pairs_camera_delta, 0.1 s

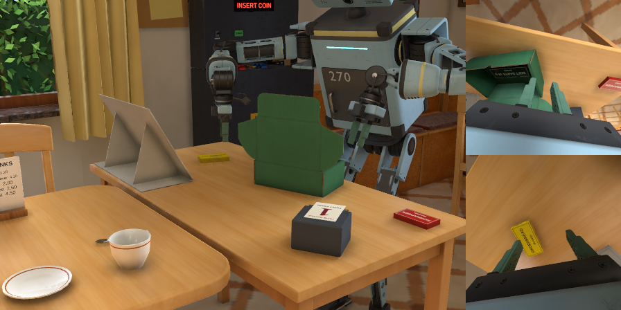R -32 -71 1944, 1 97 25, 10 24 -96, 86. L 389 -43 1646, -30 95 6, 54 23 -81, 30. Base. Camera 541, -1 -97 -26

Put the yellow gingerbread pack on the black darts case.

R: position x=-34 y=+9 z=+40 rotation rx=+0.0 ry=-5.5 rz=-1.5 | L: position x=+0 y=+1 z=+0 rotation rx=+0.1 ry=+0.0 rz=+0.0 | base forward=+0 left=+0 turn_left=+0.0
